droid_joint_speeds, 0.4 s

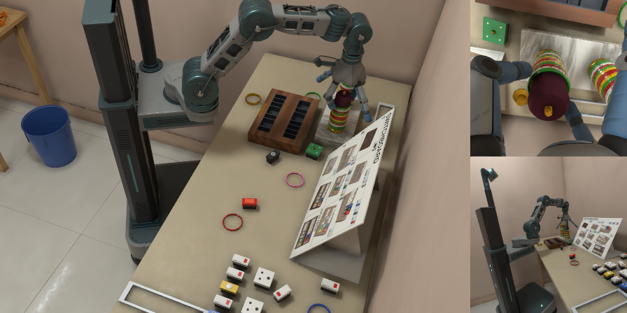R joints 72 -67 31 75 0 74 -31, 561 -194 158, 0 0 -100, 90 43 0, 64, tips 0 -41 157, 115 0 145, 0 41 158, -115 0 145. Torso joints 522. Base. Camera 82 -1279 1134, 8 67 -74, 99 -12 0

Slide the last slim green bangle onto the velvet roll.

[-0.15, 0.15, -0.11, -0.19, 0.00, 0.29, -0.07, 0.72, 0.000, 0.018, 0.000, 0.012, 0.000, -0.011, 0.000, -0.022, 0.000, -0.010, 0.000, -0.011, 0.000, 0.000, 0.000, 0.000]
